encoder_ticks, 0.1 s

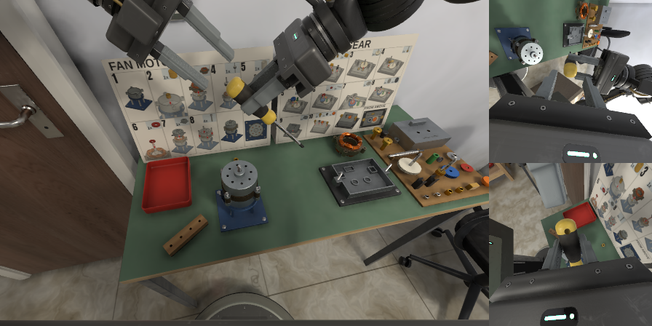R joints 124 33 -93 119 -39 26 111, 426 -9 317, 0 71 -71, 100 -1 0, 33. L joints 134 38 -100 116 -34 36 21, 426 47 370, 0 -71 -70, 0 -70 71, 50. Torso joints 618. Base. Head 0 50. Camera 127 0 510, 64 0 -77, 0 -100 0
3455,2428,995,3401,1599,2340,3315,33,3575,2479,915,3363,1658,2463,2289,50,618,0,0,2048,2047,2617

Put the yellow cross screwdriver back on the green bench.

3452,2418,980,3392,1585,2340,3289,0,3576,2479,915,3360,1656,2468,2288,50,618,0,0,2048,2047,2617
